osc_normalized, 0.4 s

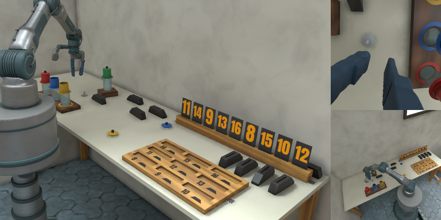R 469 497 146, -5 1 -100, -97 23 5, 28. Base. Camera -272 -1480 740, 55 75 -37, 81 -58 3

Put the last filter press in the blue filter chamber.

[0.213, -0.094, -0.398, -0.012, -0.049, -0.035, 0.37, 0.000, 0.000, 0.000]
